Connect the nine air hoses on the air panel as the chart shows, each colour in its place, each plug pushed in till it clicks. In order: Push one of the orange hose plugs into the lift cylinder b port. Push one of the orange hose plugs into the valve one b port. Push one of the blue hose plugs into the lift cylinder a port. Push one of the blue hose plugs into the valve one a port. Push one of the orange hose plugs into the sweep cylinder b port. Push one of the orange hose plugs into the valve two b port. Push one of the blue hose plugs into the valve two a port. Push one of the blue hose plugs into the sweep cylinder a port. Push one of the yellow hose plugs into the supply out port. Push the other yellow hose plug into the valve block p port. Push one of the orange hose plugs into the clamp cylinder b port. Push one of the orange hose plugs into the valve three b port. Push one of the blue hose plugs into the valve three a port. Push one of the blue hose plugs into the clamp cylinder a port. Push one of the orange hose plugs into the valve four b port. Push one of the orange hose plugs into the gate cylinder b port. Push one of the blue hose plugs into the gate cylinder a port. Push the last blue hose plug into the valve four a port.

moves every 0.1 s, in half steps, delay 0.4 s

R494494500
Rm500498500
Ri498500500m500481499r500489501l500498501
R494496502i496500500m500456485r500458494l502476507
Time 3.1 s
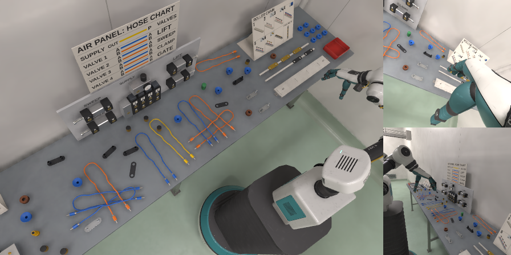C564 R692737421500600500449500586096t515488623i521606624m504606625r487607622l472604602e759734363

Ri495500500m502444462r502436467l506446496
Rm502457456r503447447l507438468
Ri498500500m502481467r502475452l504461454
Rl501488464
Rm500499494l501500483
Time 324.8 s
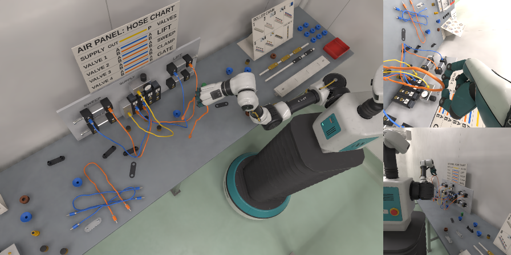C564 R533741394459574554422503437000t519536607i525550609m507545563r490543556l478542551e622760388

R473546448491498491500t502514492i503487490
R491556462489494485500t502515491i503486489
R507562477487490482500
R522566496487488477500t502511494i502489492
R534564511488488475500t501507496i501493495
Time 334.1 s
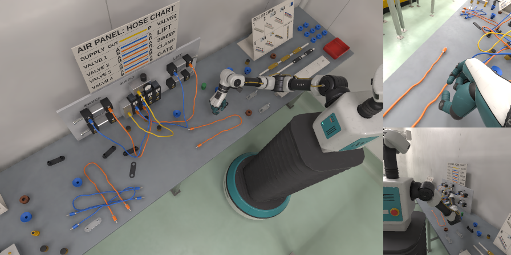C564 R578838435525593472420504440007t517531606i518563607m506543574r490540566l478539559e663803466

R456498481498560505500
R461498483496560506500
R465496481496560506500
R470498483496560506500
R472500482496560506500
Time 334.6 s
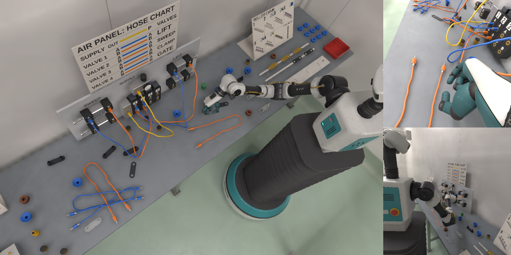C564 R564837430506592461401502490008t517531606i518564608m506543574r490540566l478539559e664809455

R476502482495560504500
R478504482497560504500
R482510480498562501500
R484520481498562501500
R489532481499562498500
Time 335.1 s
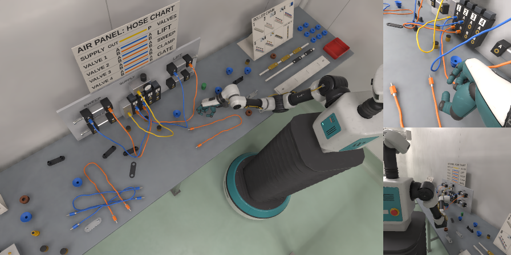C564 R555837426482590459408499539008t517531606i518564608m506543574r490540566l478539559e665815438

R493540481499560498500
R496540482501554497500
R500540487501548497500
R502534490502540499500
R504528494502532499500
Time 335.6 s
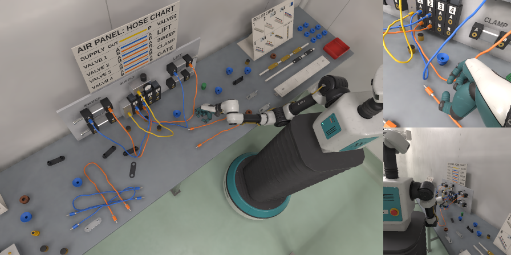C564 R551844422465589472438500578008t517531606i518564608m506543574r490540566l478539559e663816418

R502514495502518499500
R501502497502508499500
hold
hold
hold
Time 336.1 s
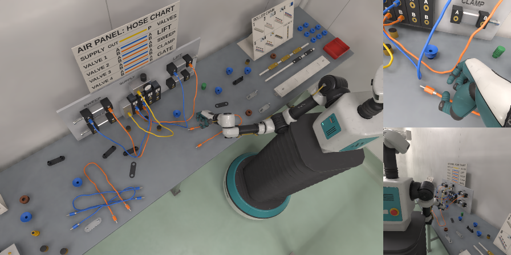C564 R551851421460590482460500592008t517531606i518564608m506543574r490540566l478539559e661814410

hold
R504496500
hold
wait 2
R495512494500502500500
R488526488500504500500
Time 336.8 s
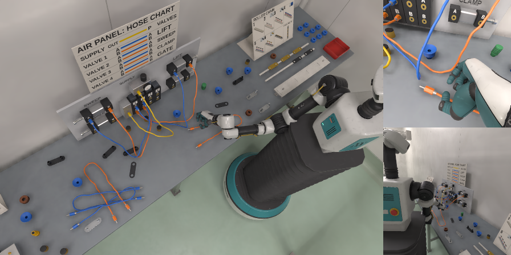C564 R551851421460590483460500592008t517531606i518564608m506543574r490540566l478539559e661814410

R482534484500506500500
R480534485500506500500
R486534489500506500500
R493532494
R499526498
R502516499
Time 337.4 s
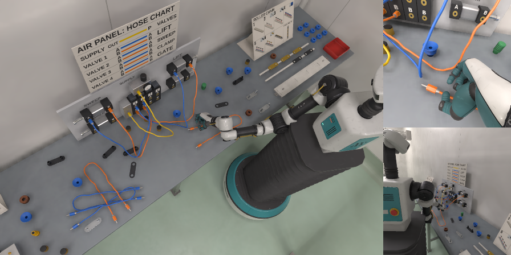C564 R548857419460590484464500593008t517531606i518564608m506543574r490540566l478539559e657811409

R501508497
hold
Rt501499501
hold
hold
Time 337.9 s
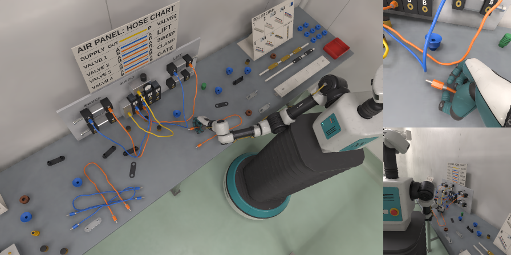C564 R546863419459590485465500594007t517531606i518564608m506543574r490540566l478539559e655810409

Rt500504501i501495501
hold
hold
Rt499503500i500495500
Ri500495500
Rt499497500i500495500
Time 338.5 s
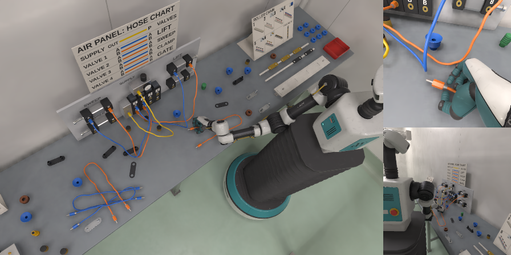C564 R546863418459590485465500594004t518533607i518560608m506543574r490540566l478539559e654810409

R504502498500500500500t500498499i500499499
Rt500504497i501494497m500500498r500500499l501500499
Rt501511495i502491494m500500497r500500497l501500497
Rt501514494i502488493m500500497
Rt501513494m500500497r500500497
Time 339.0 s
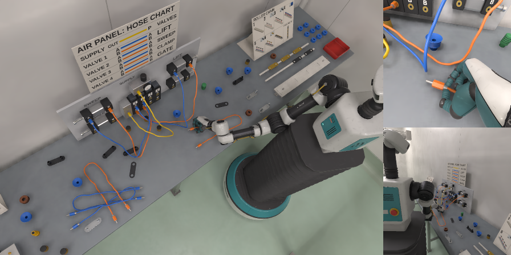C564 R546863419459590485465500594001t518533606i519555608m506543574r490540566l478539559e654810409

Ri502488493m500500497r500500497l501500498
Rm500500497l501501498
Rt501512494m500500497r500500497l500500498
Rm500500497r500500497l500500498
hold
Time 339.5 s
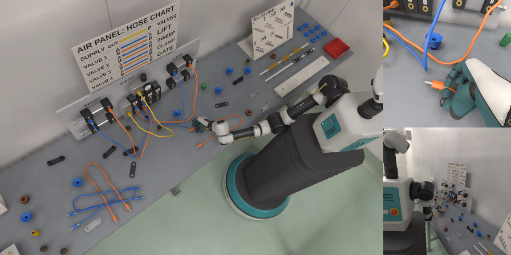C564 R546863418459590485465500594000t518537605i520554607m506543569r490540562l479539556e654810408

Rm500500497r500501497l500501498
hold
hold
R504492500m500501498r500501499l500501499
R504482500
R502468499t501511495i502489494r499501499l500501499
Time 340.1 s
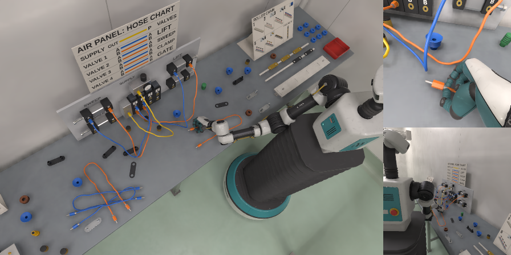C564 R546863418459590485465500594000t518537605i519554607m507543564r490541557l479541552e654810408

R501458497t500507497i501493497m500501499r499501499l500501499
R501450497t501505498i501494497
R502450499r500501499
R502462499t501506497
hold
hold
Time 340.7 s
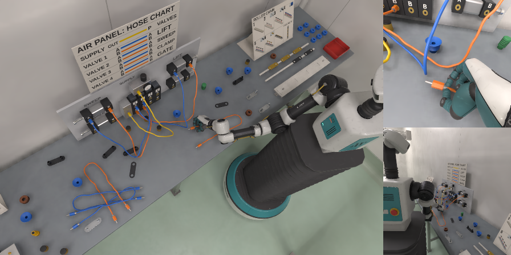C564 R546858418459590485465500594000t517536606i519554608m507545562r490542556l478542551e655811408

hold
R503480496490496507500
R504462494479494512500
R507440492469490519500
R510428489465488523500
